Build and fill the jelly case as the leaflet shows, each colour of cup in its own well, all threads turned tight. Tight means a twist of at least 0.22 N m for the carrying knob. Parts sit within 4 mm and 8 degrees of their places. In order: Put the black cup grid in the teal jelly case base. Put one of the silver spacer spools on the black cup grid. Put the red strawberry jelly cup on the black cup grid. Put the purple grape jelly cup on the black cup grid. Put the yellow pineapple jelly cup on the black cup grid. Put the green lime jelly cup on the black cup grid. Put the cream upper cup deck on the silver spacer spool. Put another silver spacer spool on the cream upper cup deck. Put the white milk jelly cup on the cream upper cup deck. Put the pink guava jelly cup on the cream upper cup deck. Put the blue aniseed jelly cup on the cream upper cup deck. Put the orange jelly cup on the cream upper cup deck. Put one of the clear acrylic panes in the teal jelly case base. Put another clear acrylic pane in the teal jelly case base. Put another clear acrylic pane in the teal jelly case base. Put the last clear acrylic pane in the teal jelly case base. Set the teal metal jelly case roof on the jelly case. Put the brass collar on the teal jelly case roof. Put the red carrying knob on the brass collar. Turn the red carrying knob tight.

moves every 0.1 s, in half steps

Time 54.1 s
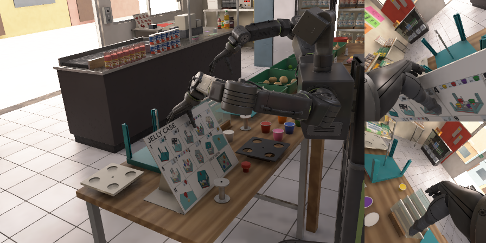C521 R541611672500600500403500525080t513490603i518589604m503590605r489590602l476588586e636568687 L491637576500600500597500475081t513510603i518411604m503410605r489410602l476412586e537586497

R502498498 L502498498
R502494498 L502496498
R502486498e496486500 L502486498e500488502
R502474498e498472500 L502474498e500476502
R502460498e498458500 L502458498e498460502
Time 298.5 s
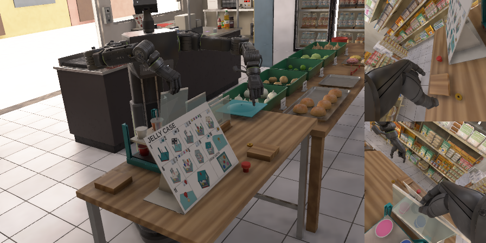C521 R485607600508598519591501459000t512532605i518545606m503544604r489541602l476541592e399576642 L571636632500600500502500600043t513499604i513423605m505464562r491466556l482467550e571590730

R498478502
R496474504500502500500
R494474506500504500500
R492476506498508500500
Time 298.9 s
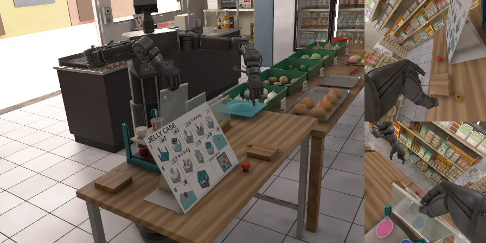C521 R485603600508598519591501458000t512532605i518545606m503544605r489541602l476541592e399575642 L571636632500600500502500600043t513499604i513423605m505464562r491466556l482467550e571590730

R488482507498510500500
R486486507500514500500
R482490509500516500500
R481494511500516500500
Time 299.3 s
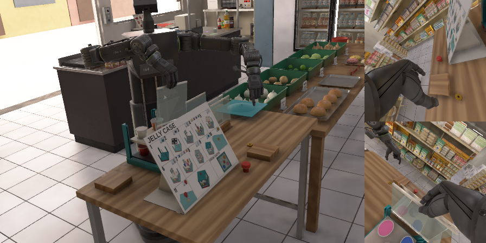C521 R483601601510598518587501450000t512532605i518545606m503544605r489541602l476541592e396573643 L571636632500600500502500600043t513499604i513423605m505464562r491466556l482467550e571590730

R479498511500516500500
R482500509500516500500
R484500507500514500500
R488500507500512500500
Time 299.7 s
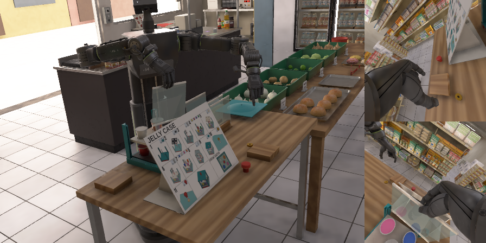C521 R480601603511598517582501443000t512532605i518545606m503544605r489541602l476541592e391573643 L571636632500600500502500600043t513499604i513423605m505464562r491466556l482467550e571590730

hold
hold
hold
hold
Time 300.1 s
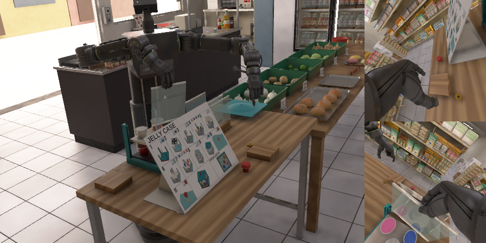C521 R479601603512598517581501441000t512532605i518545606m503544605r489541602l476541592e390573644 L571636632500600500502500600043t513499604i513423605m505464562r491466556l482467550e571590730

R500498506500502500500
R502498510500504500500
R503498512500506500500
R503502512
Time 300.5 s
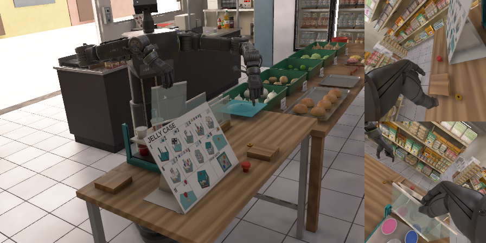C521 R480602604512598517579501439000t512532605i518545606m503544605r489541602l476541592e390572644 L571636632500600500502500600043t513499604i513423605m505464562r491466556l482467550e571590730

R504506510500504500500
R504510508
R502510504t500509497r501497499
R504510502
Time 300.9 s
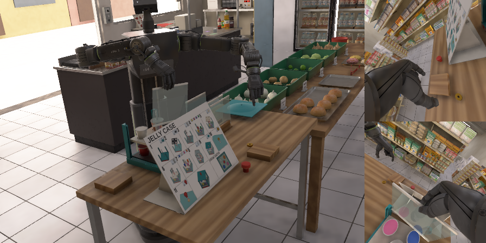C521 R481603605512598517578501438000t512532605i518545606m503544605r490541603l476541592e390573644 L571636632500600500502500600043t513499604i513423605m505464562r491466556l482467550e571590730

R506506502500498500500
R510504502500496500500
R512502501500494500500
R512500499500494500500e520498497
